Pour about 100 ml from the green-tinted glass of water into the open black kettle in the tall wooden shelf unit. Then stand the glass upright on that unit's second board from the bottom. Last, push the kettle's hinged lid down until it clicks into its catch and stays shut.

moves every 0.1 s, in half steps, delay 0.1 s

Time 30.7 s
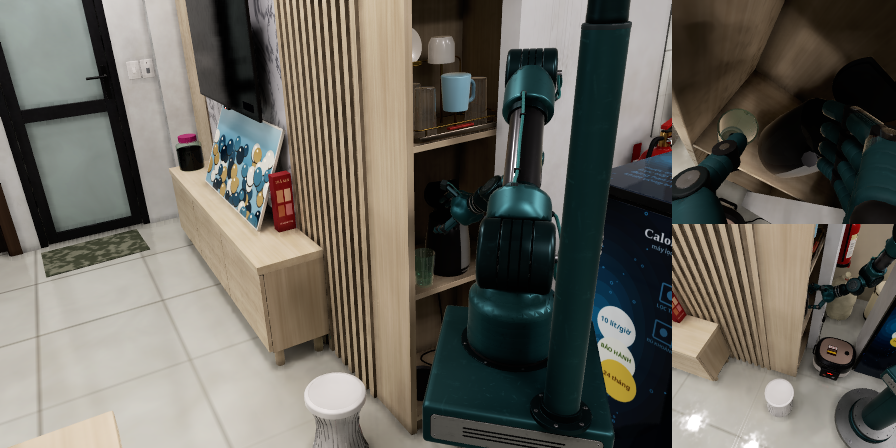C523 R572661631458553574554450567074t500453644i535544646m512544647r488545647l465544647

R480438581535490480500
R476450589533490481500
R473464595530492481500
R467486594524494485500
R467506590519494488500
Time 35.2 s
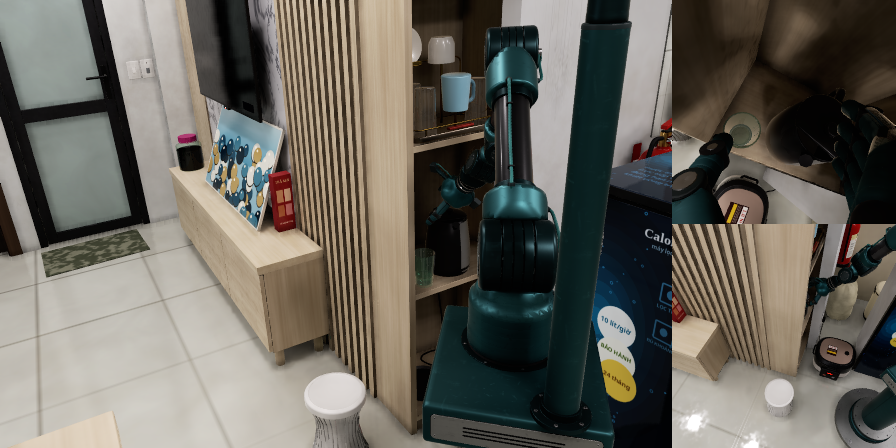C523 R570656631466570563562467571106t500438645i535562647m512562647r488562647l465562647

R513486423492498510500
R509490442494498506500
R504494462496498505500
R503496482
hold
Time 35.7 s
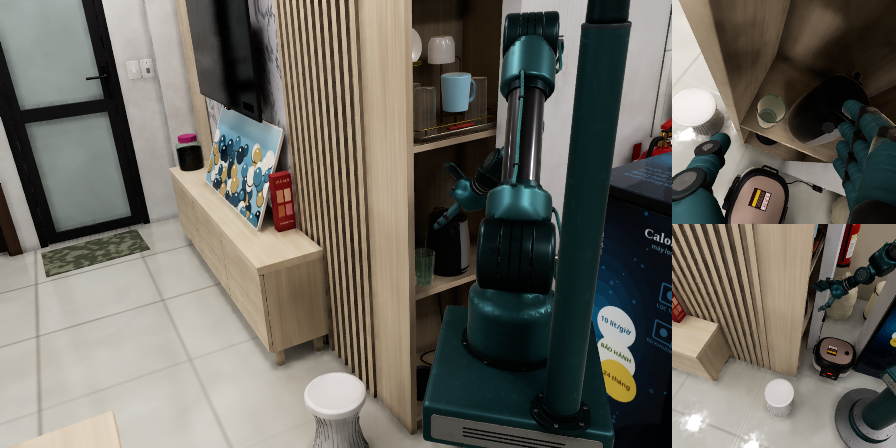C523 R573653614460570559563475573109t500435645i535563647m512562647r488562647l465563647

R500500500
hold
hold
hold
hold
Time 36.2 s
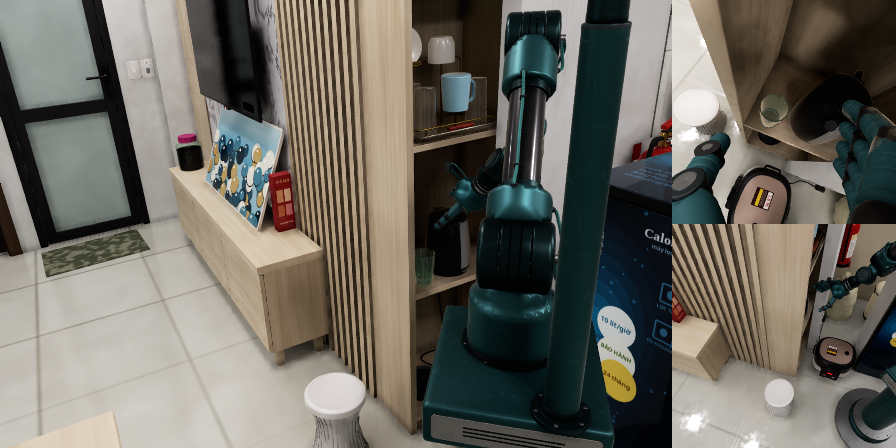C523 R573652613459570558563476573109t500435645i535563647m512562647r488562647l465563647

hold
hold
hold
hold
hold
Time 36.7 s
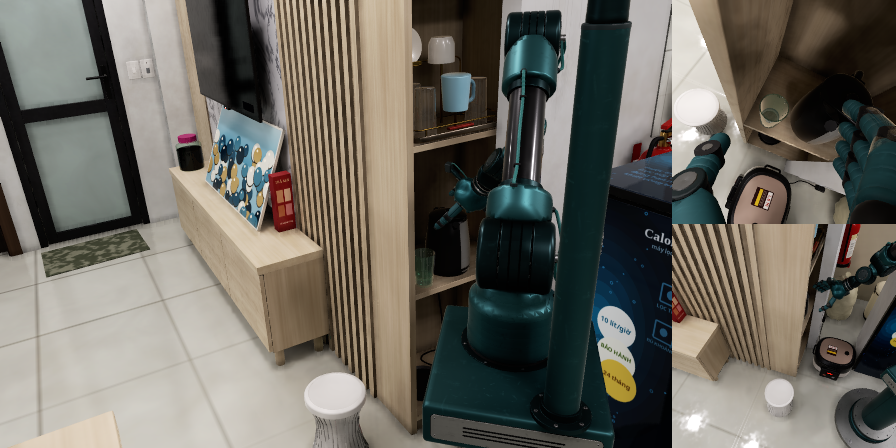C523 R573652613459570558563476573109t500435645i535563647m512562647r488562647l465563647

hold
hold
hold
hold
hold
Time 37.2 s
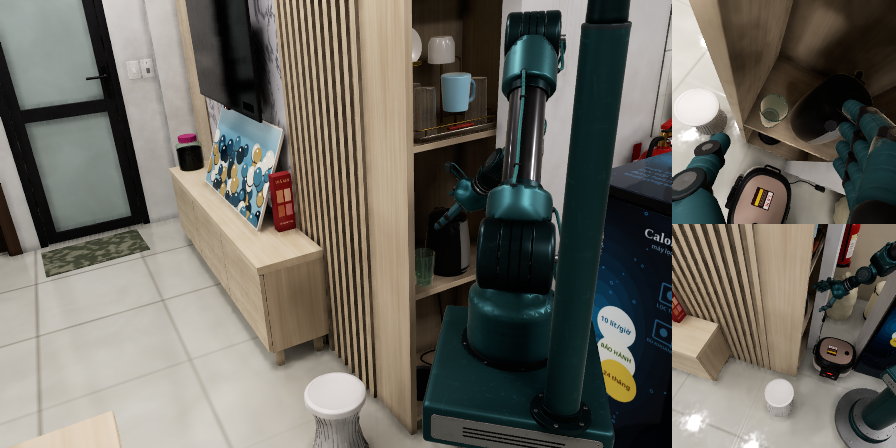C523 R573652613459570558563476573109t500435645i535563647m512562647r488562647l465563647

done
